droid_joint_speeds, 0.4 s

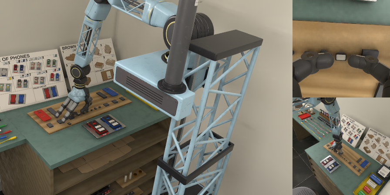R joints 5 82 6 87 -25 12 -70, 698 -1 20, 0 0 -100, -1 100 0, 22, tips 0 -24 157, 30 125 157, 0 21 160, -30 125 157. Torso joints 847. Camera -554 894 1022, 57 -67 -49, -70 -70 13

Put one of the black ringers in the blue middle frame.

[0.00, 0.00, 0.00, 0.00, 0.00, 0.00, 0.00, 0.92, 0.000, 0.015, 0.000, 0.000, 0.000, 0.000, 0.000, -0.010, 0.000, 0.000, 0.000, 0.000, 0.000]
